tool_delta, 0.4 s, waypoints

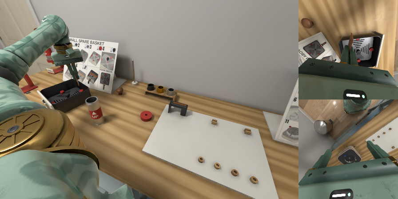R 339 100 -101, 0 100 0, -62 0 78, 110. L -359 288 561, 2 100 -1, -87 1 -50, 2. Base. Head 52 37. Camera 450, 0 61 80, 100 0 0

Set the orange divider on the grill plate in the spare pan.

R500500500 L460542535500498486498 B500500500 E498500
